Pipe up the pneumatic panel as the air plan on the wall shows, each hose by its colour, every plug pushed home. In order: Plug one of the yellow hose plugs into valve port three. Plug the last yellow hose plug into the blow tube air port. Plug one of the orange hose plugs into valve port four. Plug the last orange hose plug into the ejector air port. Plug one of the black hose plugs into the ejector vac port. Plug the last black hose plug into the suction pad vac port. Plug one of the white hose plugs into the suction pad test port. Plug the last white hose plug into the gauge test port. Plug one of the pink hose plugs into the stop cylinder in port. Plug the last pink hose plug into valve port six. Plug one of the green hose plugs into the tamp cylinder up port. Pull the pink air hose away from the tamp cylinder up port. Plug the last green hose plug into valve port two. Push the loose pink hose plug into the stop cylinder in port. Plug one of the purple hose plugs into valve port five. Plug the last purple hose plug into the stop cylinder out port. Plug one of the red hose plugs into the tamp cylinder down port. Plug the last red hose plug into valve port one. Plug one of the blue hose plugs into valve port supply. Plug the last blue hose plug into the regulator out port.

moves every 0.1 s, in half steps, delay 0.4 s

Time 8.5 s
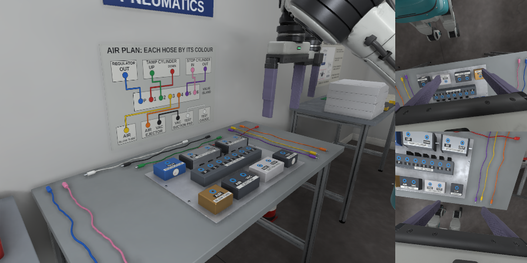C519 R604548483500600500574500567128e676500487 L558542409500600500426500433128e544487336

hold
B504500500
B513500501
B525500502
B537500502
B547500503
B555500504
B560500504
B562500504
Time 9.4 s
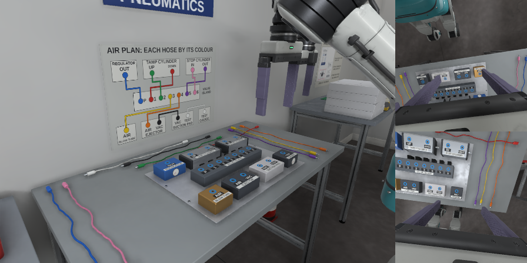C519 R596548490500600500574500568128e669500495 L551542416500600500426500432128e537487343

B562501504
B559501504
B553500503
B546500503
B536500502
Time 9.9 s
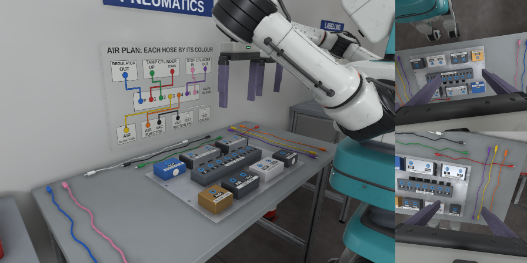C519 R572548513500600500573500569128e645500519 L528542438500600500428500431128e515487365

B524500502
B512500501
hold
hold
hold
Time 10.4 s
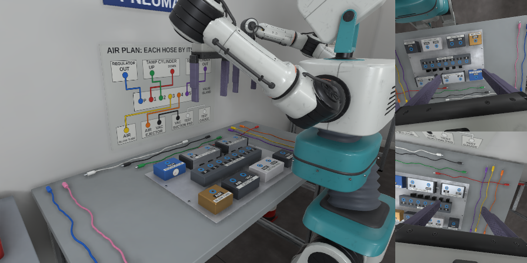C519 R554549530500600500572500569128e627500536 L511542455500600500428500430128e499487381

hold
hold
hold
R500502503500500500460 L499500498500498500460
R500516520504504505460 L489508496500492500460
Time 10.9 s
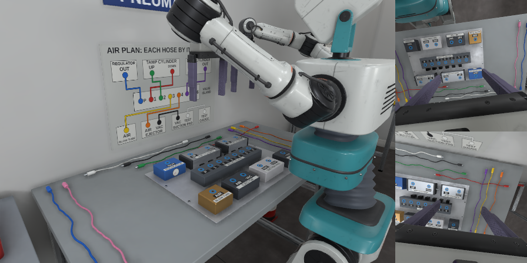C519 R554548530500600500572500569128e627500537 L511542454500600500428500430128e499487381

R501534542509508508460 L478516491500486500460
R503550560514506512500 L468524481499478498500
R500558573519504516500 L460532470499470498460
R498562581522504519460 L451538462499466498460
R500562583522502519460 L447540460499466498469e493526458
R500562583523500520467 L448540457498466501500
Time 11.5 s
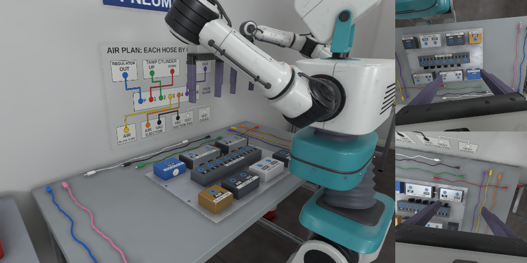C519 R554554536496600505574500567120e632503540 L507544453500600500434500425096e497489378

R500560583524498522500 L448540457498464501500
R502558583524498522500 L445540456500464500500
R500558583524496522500 L444542455501464502500
R501560582523496520500 L444542455500466503500
R503560580523496520500e540536503 L444540455498466504500e502526466
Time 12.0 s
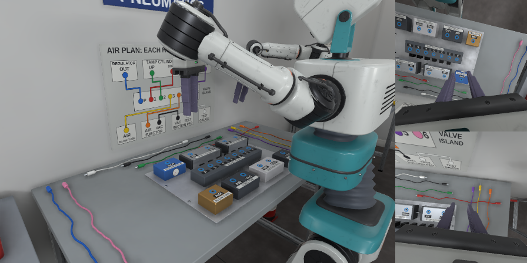C519 R554569557480595523576500566036e642511544 L495554443502600500459500409036e495495369

R504564579522498519500 L444540455498464504500e503528468
R505566574519498518500 L445540456500464503500e500540470
R506568561516498515500 L450538460500468503500
R506564548511500512500 L456532465500470503500
R504552529506500508500 L470522477500478500500
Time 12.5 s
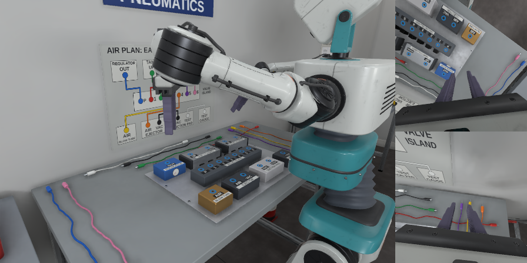C519 R555588582460581543573500568036e657524546 L478567430500600500495500400036e495507356

R501536512 L484514489499486498500
R500520503 L494506495500492500500
R498508501
hold
R500500500
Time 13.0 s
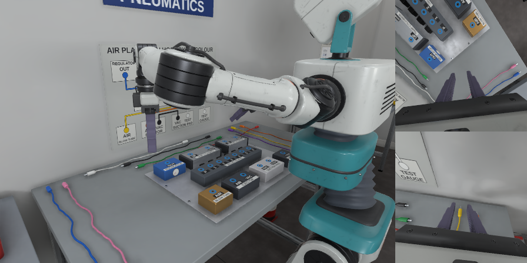C519 R556604594451571550572500569036e659533546 L467575421500600500522500403036e495514351

hold
hold
R502516499
R502534499500502497500
R500536500
R500528500
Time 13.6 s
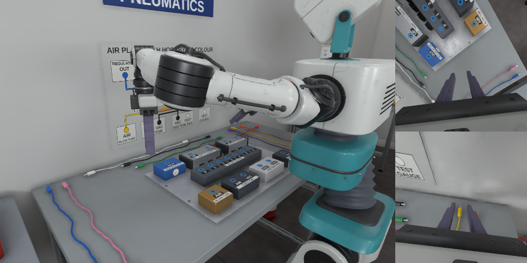C519 R556606594451571551572501569036e659534546 L466576420500600500525500403036e495514351

R502520499
R502514499
R498506501
hold
hold
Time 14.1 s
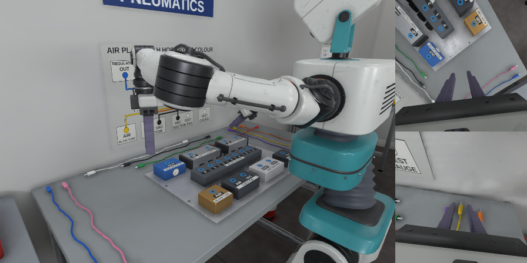C519 R556614594452572551573499568036e657538546 L466576420500600500525500403036e495514351

R502500499500500500464
hold
R500500500
hold
hold
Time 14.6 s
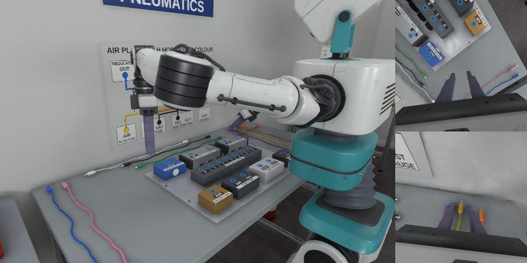C519 R556615594452571551573500569036e656538546 L466576420500600500525500403036e495514351

hold
hold
hold
R496474495499500498500
R489448488495504496500
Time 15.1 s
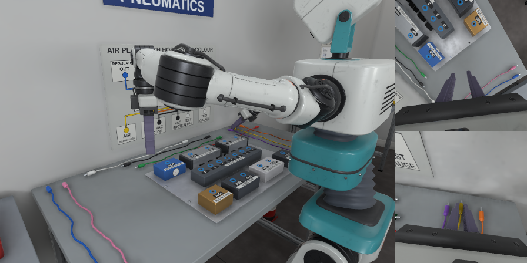C519 R556615594452571551573500568012e656538546 L466576420500600500525500403036e495514351

R477434472487510490500
R464432455481514482500e437448502 Le500498500
R455436444476516478500
R453444438474516479500
R454452432473516480500
R453456428473516480500
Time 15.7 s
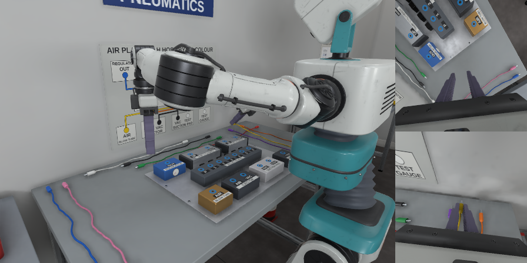C519 R552604590459577548576500565012e650530547 L466576420500600500525500403036e495514351

R451460422472514483500
R451466414472514483500
R454470409471514484500
R458472404471514484500
R461478402471514484500
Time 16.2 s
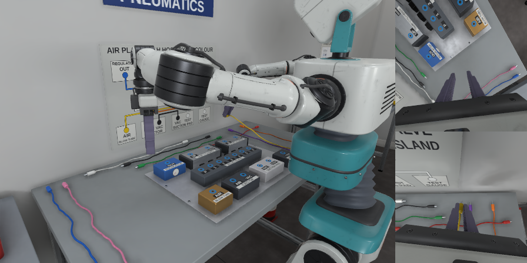C519 R539589571481593531585500553012e624521542 L466576420500600500525500403036e495514351

R466482398470514487500
R473488393470514487500
R480492390469512488500
R489496388467512490500
R496500388467512490500
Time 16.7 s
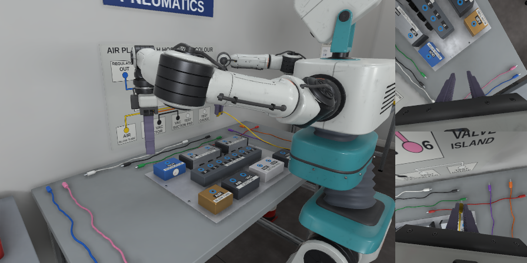C519 R527582545499600505591499541012e601519529 L466576420500600500525500403036e495514351

R503506388466510488500
R508510387466508488500
R513516390466508491500
R518520394464508492500
R522526399464508492500
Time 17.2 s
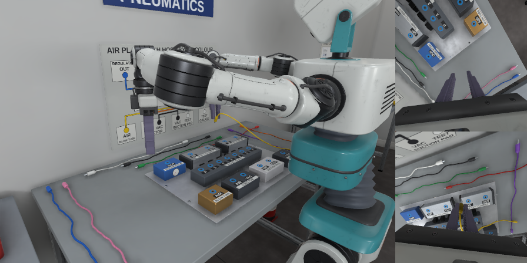C519 R524580514508596474595500530012e592523521 L466576420500600500525500403036e495514351

R522532406464506492500
R522542416467504492500e513556508
R520550433472502493500
R511546462485502496500
R503536488494500499500
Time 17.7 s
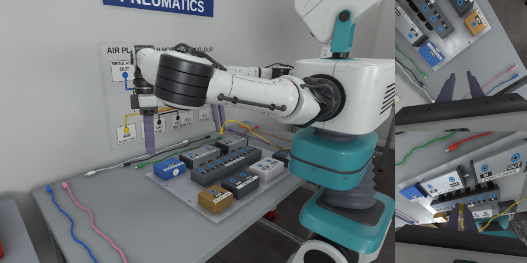C519 R528586484514582444597500523012e594537524 L466576420500600500525500403036e495514351

R502522499
R500510500
hold
hold
hold
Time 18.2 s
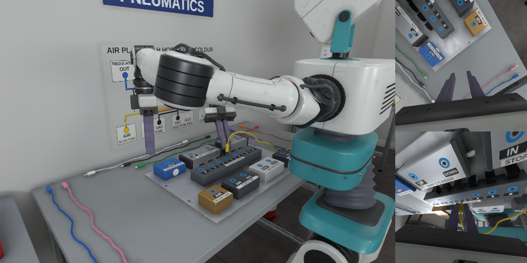C519 R532597472516570431598499522012e596546523 L466576420500600500525500403036e495514351

hold
hold
hold
R502504499
R502508496
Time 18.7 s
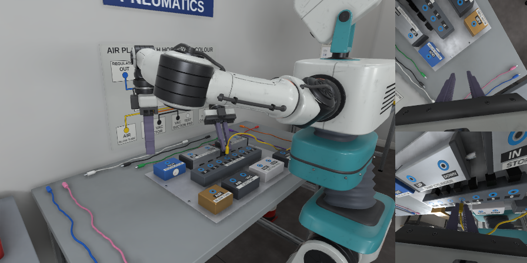C519 R532598472516571431598499522012e596546523 L466576420500600500525500403036e495514351

R500512497
R500512500
R501510502
R500508500
R500508500
L500502500
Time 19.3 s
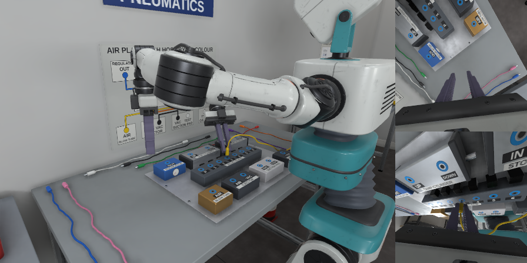C519 R532600471516571431598500522012e596547523 L466576420500600500525500403036e495514351

hold
hold
R500514500
R500522500
R500526500
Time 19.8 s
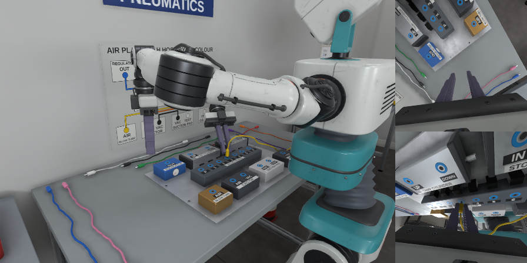C519 R532601471516570431598500522012e596548523 L466576420500600500525500403036e495514351

R500530500
R500532500
R500526500
hold
hold
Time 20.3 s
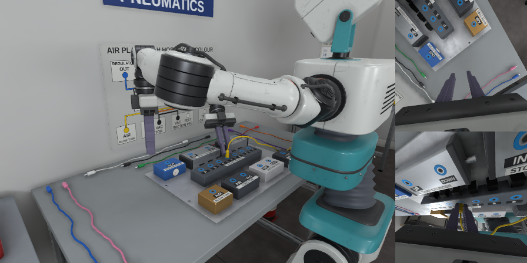C519 R532603471516569430598500522013e596549522 L466576420500600500525500403036e495514351

R500516500
R500508500
R500502500
R500498500503502500514
hold
hold
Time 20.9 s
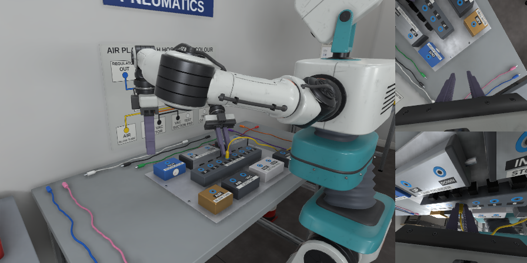C519 R532603471516569430598500522012e596549522 L466576420500600500525500403036e495514351

hold
hold
hold
R497480520 L510502517500492503486
R498462541503500500500 L523506538499484506500
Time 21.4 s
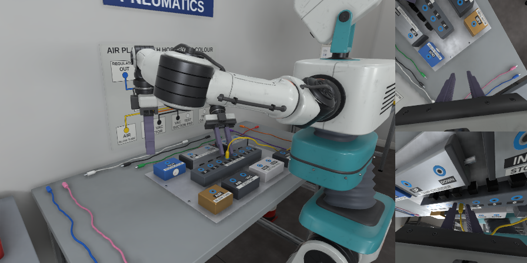C519 R532603471515570431598500521026e596549523 L466576420500600500525500403036e495514351

R514456562508504501500 L539508558499476506500e486486538
R532458576514508502495 L554510569498472504500e483484550
R548460581518512504500 L568510574501474502500e485480556
R560466580520514503500 L576510571503476498500e489478556
R565472576521516502500 L580510567506478495500e492480553
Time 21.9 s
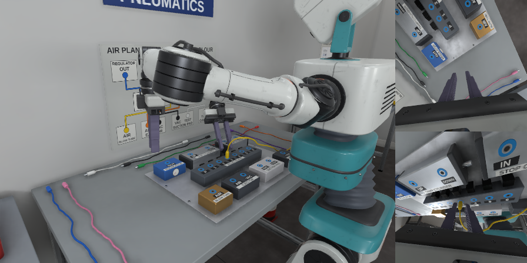C519 R533596479514573433598500520026e599544526 L471577428497600499535501406022e493511356

R566478575521516502500 L582510563507482492500e494482549
R571480574520518500500 L584510562508484491500e497482550
R575484574519520498500 L587510562508484491500
R577486570518522497500 L587510563510486490500
R576486568518522497500 L585510564512486489500
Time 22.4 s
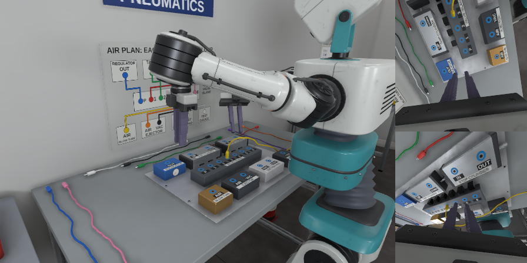C519 R549587501503585447600501506021e622535542 L492580447499600501555501417022e490505372

R579488568518522497500 L586512561512486486500e502492549
R580490567518524497500 L587512562515488486500
R582492566518526494500e588484494 L587512562515488486500
R582492566517526492500e582484489 L585512564516488485500
R582492569515528494500e578488484 L585512564516488485500
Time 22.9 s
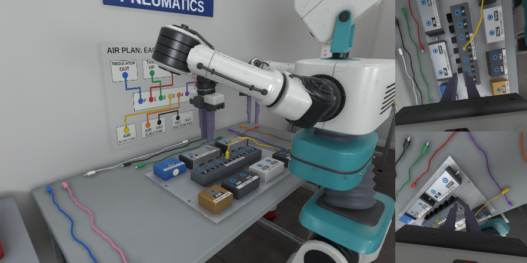C519 R570583521494593464599500484021e649530547 L516583464507599510567502426022e490502387

R582490569515528494500 L586512565519490486500
R582488569514530492500 L588512564519490486500
R580488570513530490500 L587512563519492486500e514504555
R580486573514530489500 L587514560521492484500e518504557
R578486571514530489500 L589514558521492484500e522506559
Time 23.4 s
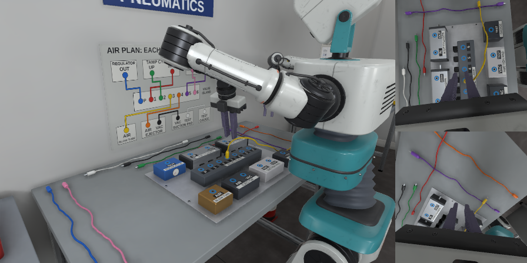C519 R593581540491598481591500458021e673526543 L541587482518595525575503434022e492502402

R573488568512530489500 L589514556520494487500
R568488561510528490500 L590516553520496487500
R554492545508520491500 L590516550520496487500
R538496527505512494500 L592516546519498488500
R517500512 L594514545519500488500
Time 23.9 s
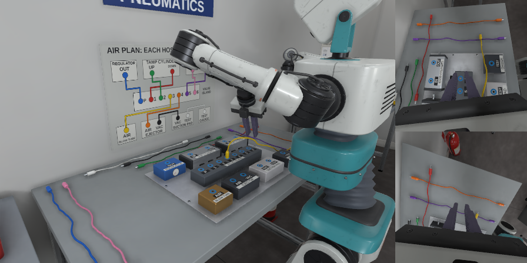C519 R615577560496600495575500433021e686527537 L566591498528586542580504440022e498504420

R505500504502502499500 L594516542519500488500e529576558
R500500500502500499500 L593520541517500490500e534584555
L593522538517500490500e541592552
L585526534516500491500e544586542
L573532528514500492500e544580532
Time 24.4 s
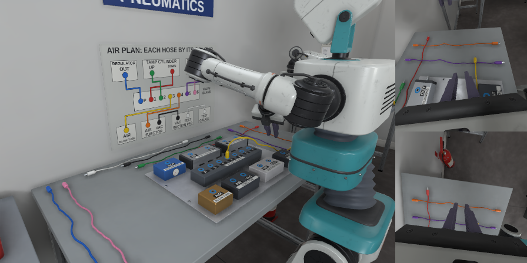C519 R624576567500600499567499426021e690527536 L593595510537574556581503442022e507518438

L546532518509500496500e530564517
L518528511
L504520505503500500500
L500510503
hold
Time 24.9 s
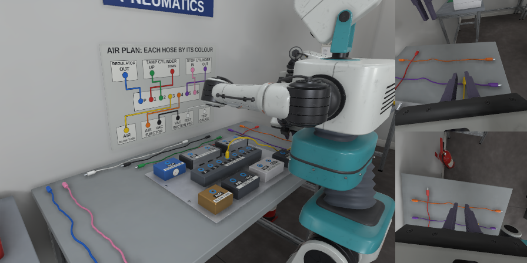C519 R624576567501600500567500426021e689527536 L615603517543565563581503442022e518539448

hold
hold
L499506498500504500500
L500510497497510500500
L499514498497512500500
L499518498498510501500
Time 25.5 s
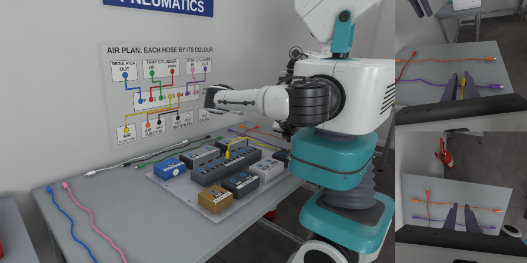C519 R624576567500600500567500426021e689527536 L615606518543564564581504442022e519543448

L500520497498506501500
L500522500497504500500
L500522500
L502516499500502500500
L500512500
